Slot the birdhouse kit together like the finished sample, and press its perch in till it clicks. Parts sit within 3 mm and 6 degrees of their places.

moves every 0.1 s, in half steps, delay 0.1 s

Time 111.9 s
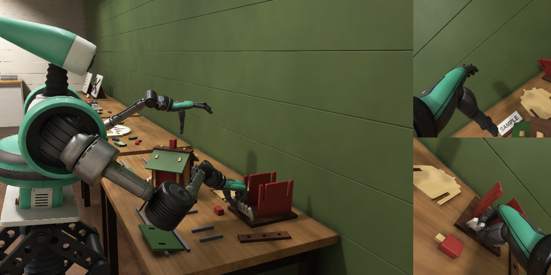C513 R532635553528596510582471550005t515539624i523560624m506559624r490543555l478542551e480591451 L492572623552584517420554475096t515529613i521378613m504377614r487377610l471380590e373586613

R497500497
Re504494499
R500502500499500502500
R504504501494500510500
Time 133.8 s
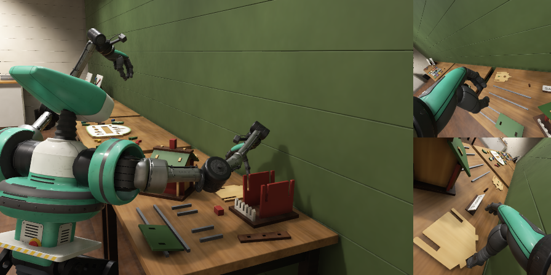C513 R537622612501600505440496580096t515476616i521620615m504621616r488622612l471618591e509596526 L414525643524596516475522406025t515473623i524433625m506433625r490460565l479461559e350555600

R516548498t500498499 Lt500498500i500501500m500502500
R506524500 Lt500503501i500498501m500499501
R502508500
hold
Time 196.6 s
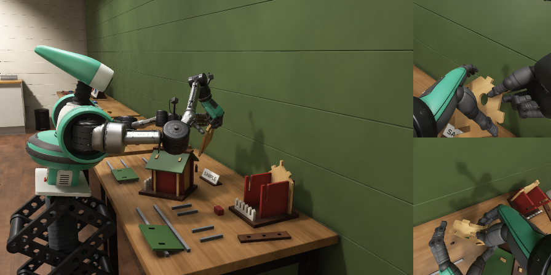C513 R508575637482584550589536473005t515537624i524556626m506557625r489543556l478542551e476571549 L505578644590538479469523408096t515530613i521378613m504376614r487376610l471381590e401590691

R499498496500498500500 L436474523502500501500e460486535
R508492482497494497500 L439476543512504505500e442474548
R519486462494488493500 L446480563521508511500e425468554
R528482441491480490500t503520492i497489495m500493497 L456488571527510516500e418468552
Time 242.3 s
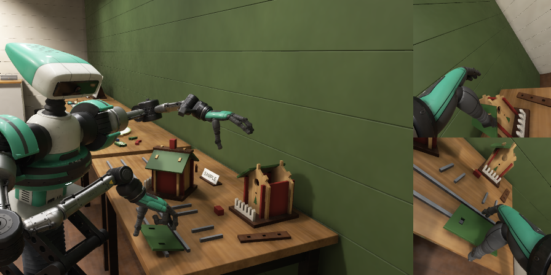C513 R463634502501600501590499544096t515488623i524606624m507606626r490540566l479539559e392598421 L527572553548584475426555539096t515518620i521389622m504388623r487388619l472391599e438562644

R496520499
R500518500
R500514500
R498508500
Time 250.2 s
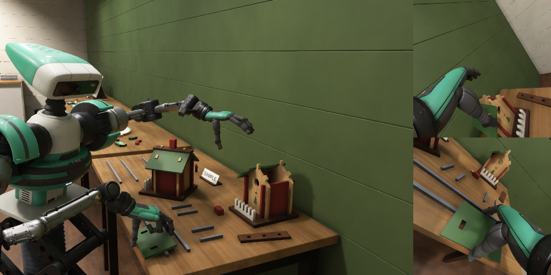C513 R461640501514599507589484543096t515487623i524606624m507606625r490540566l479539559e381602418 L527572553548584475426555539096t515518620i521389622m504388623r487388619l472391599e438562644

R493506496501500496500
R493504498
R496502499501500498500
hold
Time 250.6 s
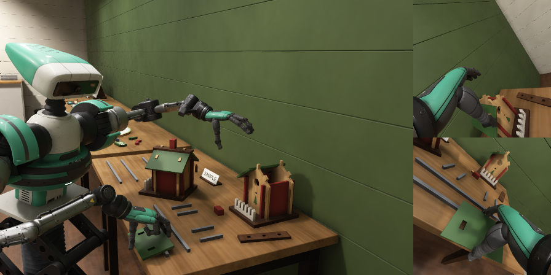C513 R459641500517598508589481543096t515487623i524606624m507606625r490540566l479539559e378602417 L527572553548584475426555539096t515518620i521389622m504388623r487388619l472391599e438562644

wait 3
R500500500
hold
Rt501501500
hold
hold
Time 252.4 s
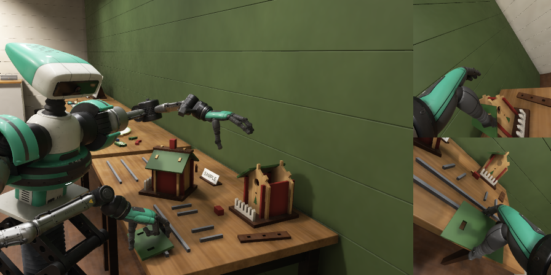C513 R459641500517598508588481542096t515490624i524604625m507604625r490540566l479539559e377602417 L527572553548584475426555539096t515518620i521389622m504388623r487388619l472391599e438562644

Rt501522503m500491501l501500497
Rr500500497
Rr500500497l501501498
Ri499488503l500500498
Rt500520503r500500497l500500498
R500496500
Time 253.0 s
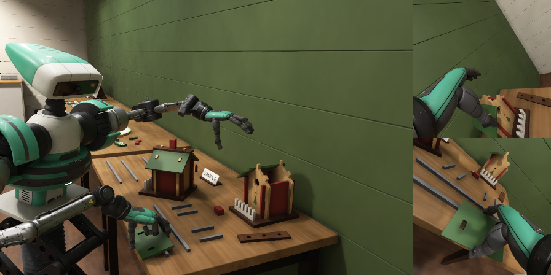C513 R459641500517598508588481542096t515492624i524603624m507603626r490540561l479540555e377602417 L527572553548584475426555539096t515518620i521389622m504388623r487388619l472391599e438562644

R500492500i500487503r500501497l500501498
R500484500
R501474498
R503462489r500501498l500501498
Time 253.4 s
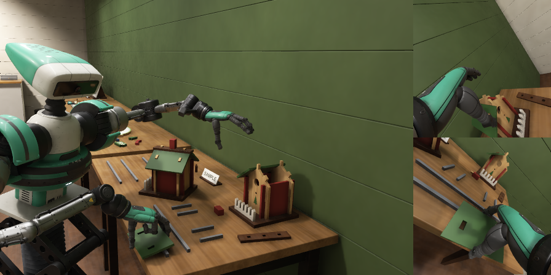C513 R459640500517598508588481542096t514491624i524603625m507603626r490541558l478540553e378601417 L527572553548584475426555539096t515518620i521389622m504388623r487388619l472391599e438562644

R507450478500502502500
R510440458503510505500
R511436437508520506500r500502499
R507440432508528508500e478456477
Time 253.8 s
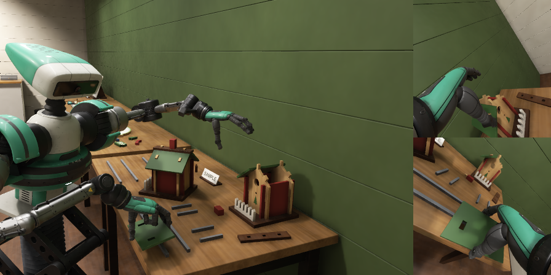C513 R460630495516598508590482539096t514491624i524603625m507603626r490541556l478541551e378596414 L527572553548584475426555539096t515518620i521389622m504388623r487388619l472391599e438562644

R504446435509532512500
R503454439509532512500
R501460442509532512500
R498462445509532512500
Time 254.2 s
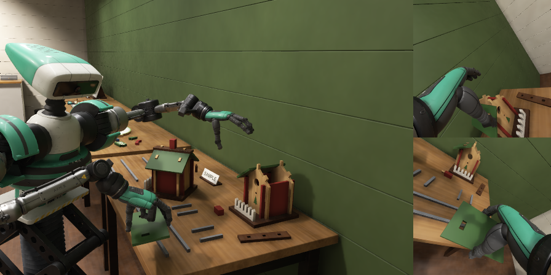C513 R461618481511599512598487517096t514491624i524603625m507603626r490543556l478541551e373588410 L527572553548584475426555539096t515518620i521389622m504388623r487388619l472391599e438563644

R496464445509532510500
R497468447509532510500
R499470447509534512500
R501470448509534512500t502521502i498488502
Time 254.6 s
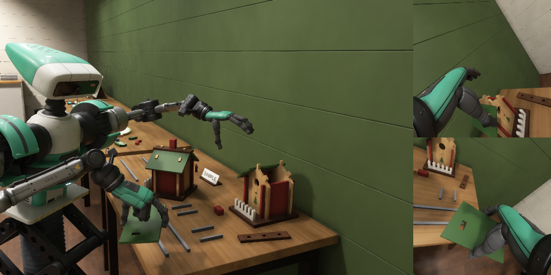C513 R461611469506598517600495492096t514491624i524603625m507603626r490543556l478541551e369583408 L527572553548584475426555539096t515518620i521389622m504388623r487388619l472391599e438563644

R502472450509532512500
R502472450509532512500
R502472450509532510500
R502474450509532510500
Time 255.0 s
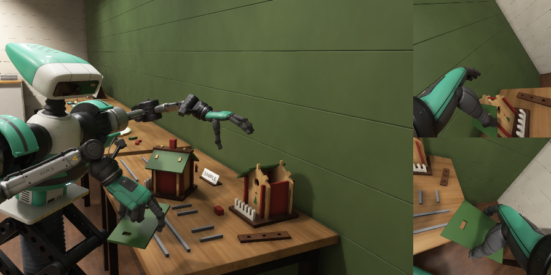C513 R461605458502597523594506468095t515492624i523603624m507603626r490543556l478541551e368580408 L527572553548584475426555539096t515518620i521389622m504388623r487388619l472391599e438563644

R502476450509532512500
R502476450509532512500
R502476452509532512500t500519503i500487503m500492500e506486499
R503476454509530510500
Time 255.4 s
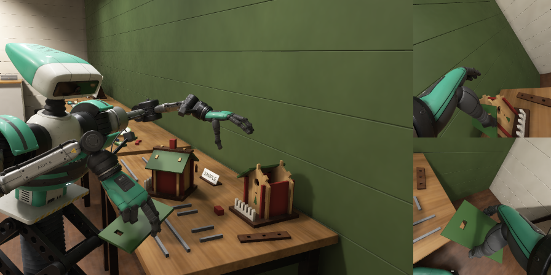C513 R462600447501595530583516447095t515492624i523603624m507603626r490543556l478541551e369579408 L527572553548584475426555539096t515518620i521389622m504388623r487388619l472391599e438563644

R501478454509530510500
R499484465506524509500
R502488475504518507500
R500494485503510503500
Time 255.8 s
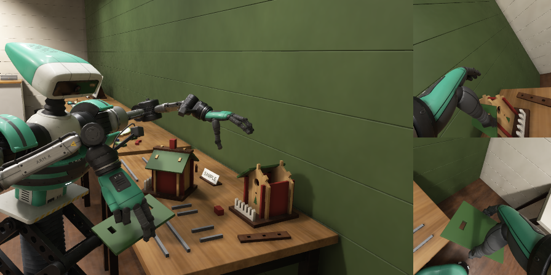C513 R462595438501593536568526432096t515491624i524603625m507602625r490543556l478541551e371576408 L527572553548584475426555539096t515518620i521389622m504388623r487388619l472391599e438562644

hold
hold
R500498500
B501499503
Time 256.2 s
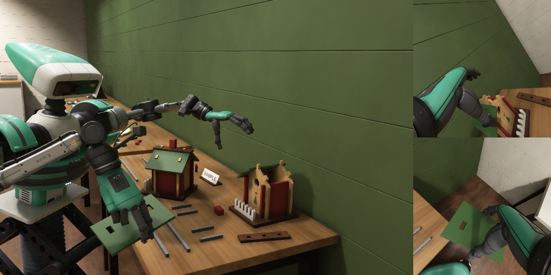C513 R462595436501593537565528429096t515491624i524603625m507602625r490543556l478541551e371576408 L527572553548584475426555539096t515518620i521389622m504388623r487388619l472391599e438562644

B501498509
B501498518
B502497527
B503496536
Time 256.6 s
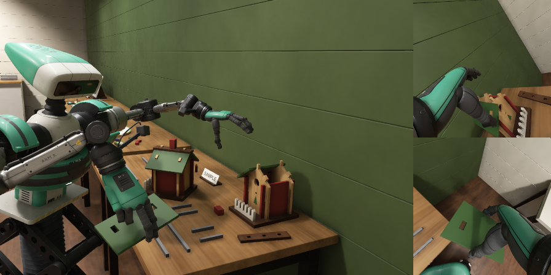C513 R465595438500593537567528431096t515491624i524603625m507602625r490543556l478541551e375576407 L527572557549584476425554537096t515518620i521389622m504388623r487388619l472391599e436562645

B503495543
B504494550
B505493557
B505492564
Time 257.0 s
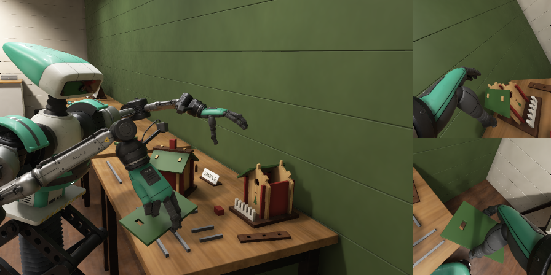C513 R477595449495593537575528440096t515491624i524603625m507602625r490543556l478541551e392576407 L524572575552584482421555527096t515518620i521389622m504388623r487388619l472391599e422562651

B505492569
B505491573
B506491577
Rt499521503 B507491580
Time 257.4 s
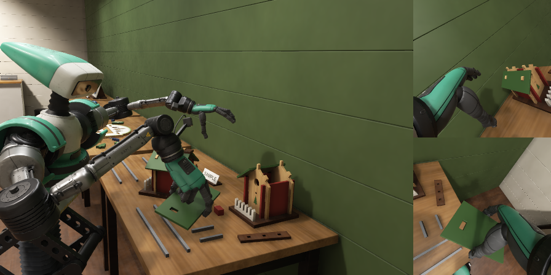C513 R494595470488593535586528456096t515491624i524603625m507602625r490543556l478541551e419576412 L514572603554584493417555510096t515518620i521389622m504388623r487388619l472391599e399562657

B507491582
B506490582
B506490582
Rt502520503 B507490581
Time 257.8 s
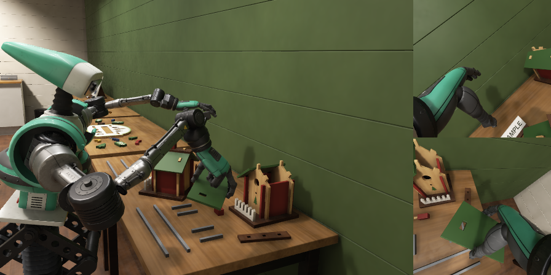C513 R508595499479593531594528478096t513492624i524603625m507603625r490543556l478541551e449576424 L495573633554584507417554490096t515518620i521389622m504388623r487388619l472391599e370562657

B507491580
B506491577
B505491573
B505492568
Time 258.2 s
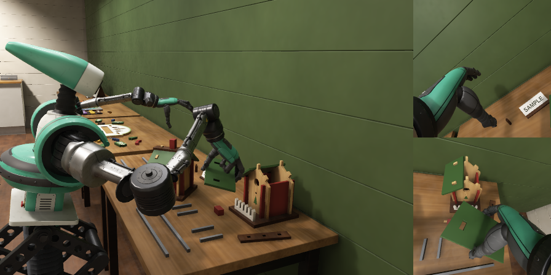C513 R514595530473593525596528502096t514492624i524603625m507603625r490543556l478541551e475576443 L470572656551584520422555470096t515518620i521389622m504388623r487388619l472391599e342562650

B505493563
B505493557
B504494550
B503495542
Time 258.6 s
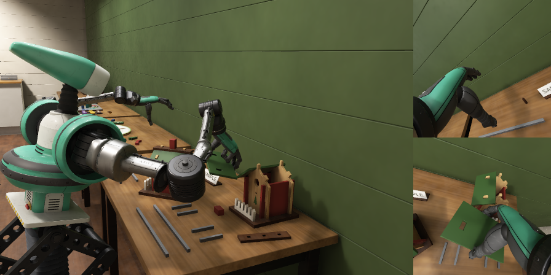C513 R514595555468593519594528520096t514491624i524603625m507603625r490543556l478541551e492576462 L445572671546584529429555456096t515518620i521389622m504388623r487388619l472391599e322562640

B502496535
B502497527
B501498518
B501499508
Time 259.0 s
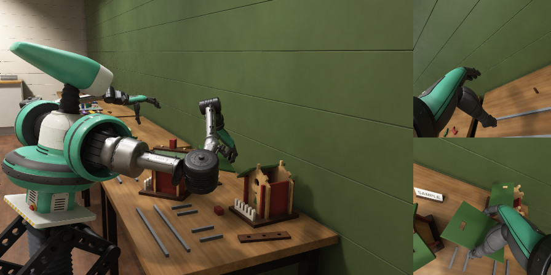C513 R511595569467593516591528530096t514491624i524603625m507603625r490543556l478541551e500576475 L431572677543584534434555448096t515518620i521389622m504388623r487388619l472391599e311562632

Rt503520503i499487503
hold
hold
R500494498
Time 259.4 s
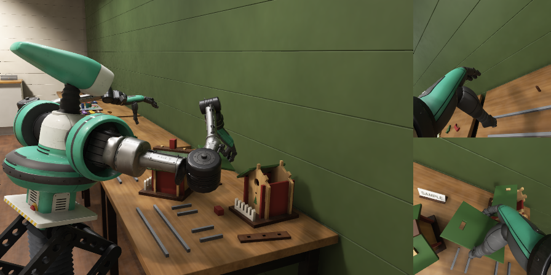C513 R511595571466593515591528531096t515491624i524603625m507603625r490543556l478541551e501576477 L429572677542584534435555447096t515518620i521389622m504388623r487388619l472391599e310562632

R503476497500502500500
R509456494500506502500t500520503
R523440486500516506500
R537434476496528509500
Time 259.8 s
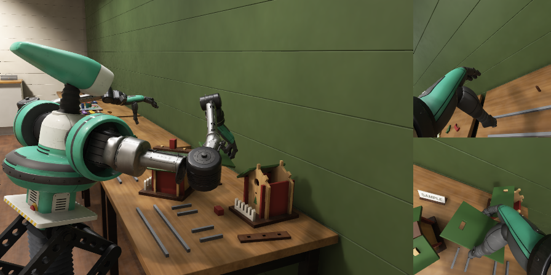C513 R512590571466593516591528530096t516491624i524603625m507602625r490543556l478541551e501575478 L429572677542584535435555447096t515518620i521389622m504388623r487388619l472391599e310562632

R544444472497532511500
R546458472497532511500e503472505
R548468471497534511500e502470500
R548472469496534509500e500472498
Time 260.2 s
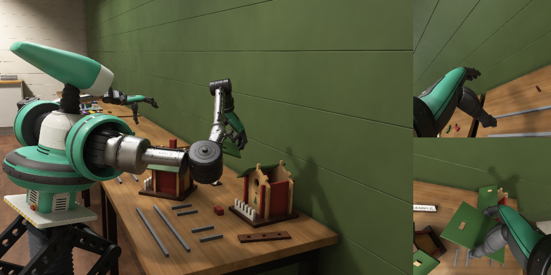C513 R521578566463590522593536508096t515491624i524603625m507602625r490543556l478541551e502570481 L429572677542584535435555447096t515518620i521389622m504388623r487388619l472391599e310562632

R548478471498534509500e500474498
R548482471498534509500e500476498
R548488471497534511500e498478499
R548490471497534511500e498474500
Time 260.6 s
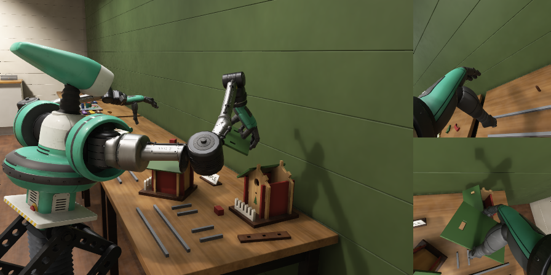C513 R531573559463588530589543484096t515491624i524603625m507602625r490543556l478541551e502565480 L429573677542584534435554447096t515518620i521389622m504389623r487388619l472391599e310563632

R546494472497534511500e499478502
R548500471496534509500e502486510
R549500473496532509500e501488510
R551504472497532511500e498486507
